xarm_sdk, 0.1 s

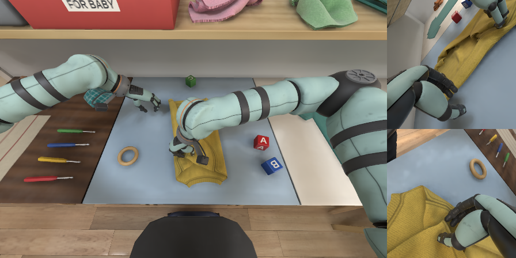R 396 23 30, 0 -34 -94, 10 94 -34, 22, tips 13 22 104, 18 57 106, 4 57 105. L 558 166 72, 11 0 -99, -18 98 -2, 24, tips 13 -21 105, 17 -58 106, 4 -58 106. Base. Head 0 40. Camera 231 1 448, 54 0 -84, 0 -100 0
right.set_servo_cartesian([395.7, 23.4, 29.7, -160.1, 2.1, 174.8])
right.set_gripper_position(236)
right.move_thumb(12.6, 22.0, 104.5)
right.move_index(18.4, 56.7, 105.8)
right.move_middle(3.8, 57.3, 105.3)
left.set_servo_cartesian([557.6, 166.2, 72.3, -179.0, 6.0, -169.4])
left.set_gripper_position(254)
left.move_thumb(12.8, -21.2, 104.6)
left.move_index(17.4, -57.9, 105.5)
left.move_middle(3.6, -57.8, 105.5)
base.move(0.0, 0.0, 0.0)
head.move(0.0, 40.1)

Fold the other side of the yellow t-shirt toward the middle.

right.set_gripper_position(260)
right.move_thumb(12.6, 20.0, 104.4)
right.move_index(17.5, 58.2, 104.9)
right.move_middle(3.6, 58.8, 105.3)
left.set_servo_cartesian([557.6, 166.2, 72.3, -179.1, 6.0, -169.4])
left.move_thumb(12.8, -21.3, 104.6)
left.move_index(17.4, -57.8, 105.5)
left.move_middle(3.6, -58.4, 105.5)
head.move(0.1, 40.0)
